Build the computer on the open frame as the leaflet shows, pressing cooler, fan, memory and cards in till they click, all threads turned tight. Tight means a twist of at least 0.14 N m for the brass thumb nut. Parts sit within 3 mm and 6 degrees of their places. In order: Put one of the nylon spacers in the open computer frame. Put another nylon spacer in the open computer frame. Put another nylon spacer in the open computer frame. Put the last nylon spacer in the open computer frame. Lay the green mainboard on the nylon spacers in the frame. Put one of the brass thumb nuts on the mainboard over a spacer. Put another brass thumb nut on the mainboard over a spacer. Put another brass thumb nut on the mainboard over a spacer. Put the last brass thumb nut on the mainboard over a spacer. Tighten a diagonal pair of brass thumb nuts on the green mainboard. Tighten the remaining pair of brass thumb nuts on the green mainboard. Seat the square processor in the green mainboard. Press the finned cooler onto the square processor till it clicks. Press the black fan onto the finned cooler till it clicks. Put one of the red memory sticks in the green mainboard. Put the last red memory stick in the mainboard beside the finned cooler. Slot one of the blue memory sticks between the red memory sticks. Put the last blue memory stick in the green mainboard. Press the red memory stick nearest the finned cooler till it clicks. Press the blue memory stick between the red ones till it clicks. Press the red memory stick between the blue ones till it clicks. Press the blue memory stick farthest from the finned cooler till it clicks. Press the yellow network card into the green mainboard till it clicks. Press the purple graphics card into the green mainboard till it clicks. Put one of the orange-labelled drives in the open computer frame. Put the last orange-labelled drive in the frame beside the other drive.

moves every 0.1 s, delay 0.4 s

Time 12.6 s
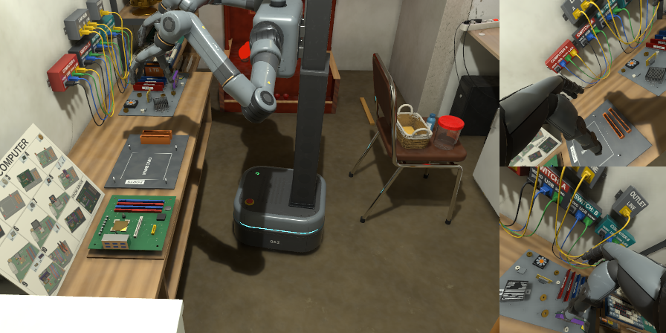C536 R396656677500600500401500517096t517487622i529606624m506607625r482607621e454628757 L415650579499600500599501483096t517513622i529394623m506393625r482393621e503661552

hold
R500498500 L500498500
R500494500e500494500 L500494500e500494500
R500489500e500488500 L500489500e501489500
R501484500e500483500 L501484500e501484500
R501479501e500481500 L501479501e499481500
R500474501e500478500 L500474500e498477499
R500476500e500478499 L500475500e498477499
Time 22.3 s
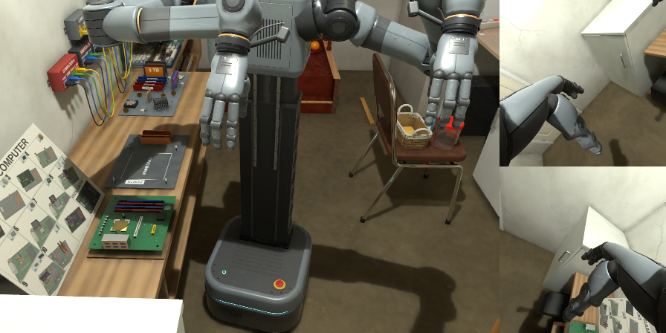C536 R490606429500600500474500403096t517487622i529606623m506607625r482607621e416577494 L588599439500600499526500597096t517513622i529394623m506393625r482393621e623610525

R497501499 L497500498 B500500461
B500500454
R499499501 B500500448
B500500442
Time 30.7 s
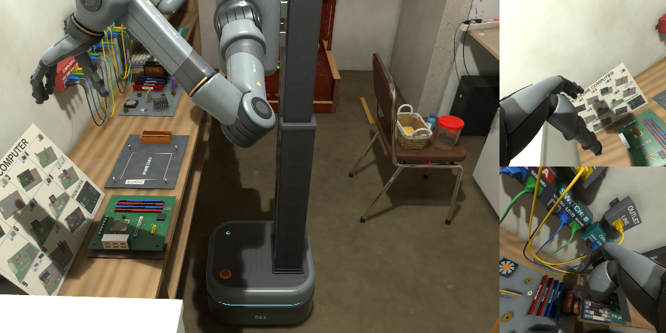C536 R380654680501597526404494528012t517526623i525567625m506544575r487540566e479569693 L405599454499600500600501501096t517513622i529394623m506393625r482393621e496611443

R501541500
R501541500
R500540501
R500539500
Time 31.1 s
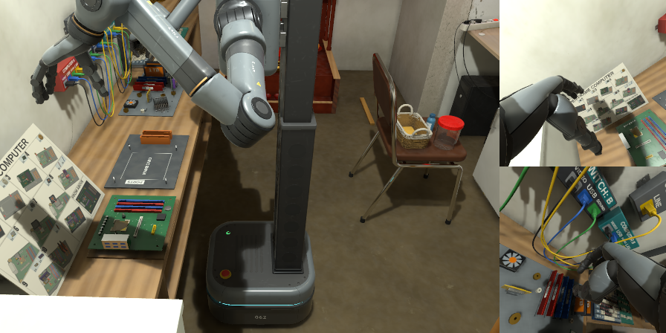C536 R380671681501597526404494529012t517526623i525567625m506544575r487540566e473578694 L405599454499600500600501501096t517513622i529394623m506393625r482393621e496611443

R501533500
R500522500
R500512500
hold
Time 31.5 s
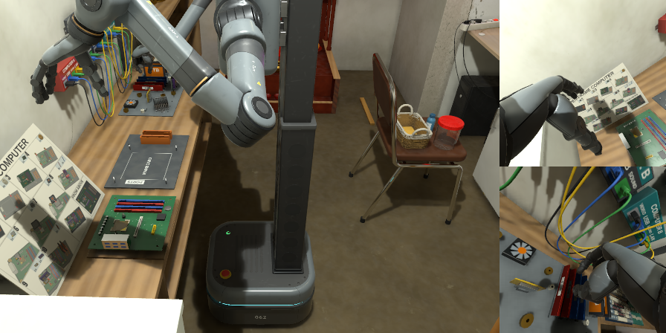C536 R380689681501597526404494529012t517526623i525567625m506544575r487540566e469591693 L405599454499600500600501501096t517513622i529394623m506393625r482393621e496611443

hold
hold
hold
R501504500
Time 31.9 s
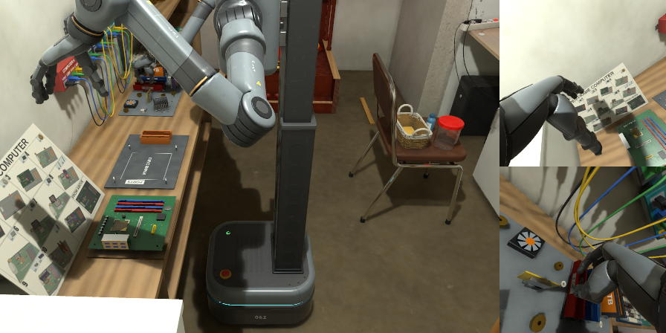C536 R380700681501597526404494529012t517526623i525567625m506544575r487540566e468599692 L405599454499600500600501501096t517513622i529394623m506393625r482393621e496610443

R502508500500500501500
R502514499
R502518499e496511497
R501519500e495512496
R500517500e496511496
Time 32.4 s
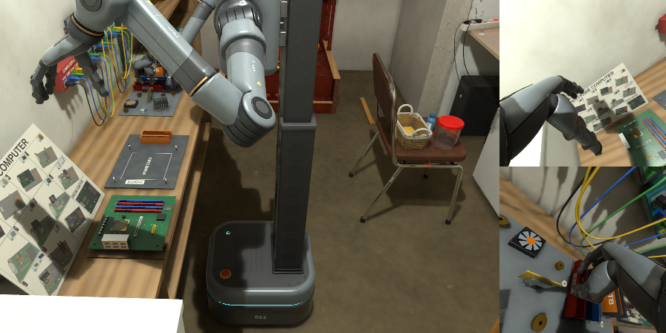C536 R380700681501597526404493529012t517526623i525567625m506544575r487540566e468600692 L405599454499600500600501501096t517513622i529394623m506393625r482393621e496610443

R500513500
R501509500
hold
R500501499
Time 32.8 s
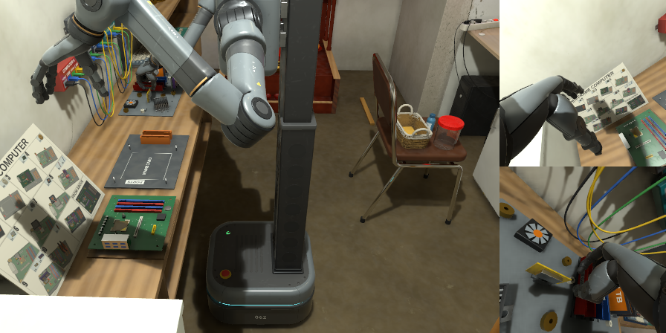C536 R381707681500597526404493529012t517526623i525567625m506544575r487540566e467604690 L405599454499600500600501501096t517513622i529394623m506393625r482393621e496611443

Rt500503500i500497500
Rt500505500i500495500
R500500500i499495500
Rt500504500i499495500
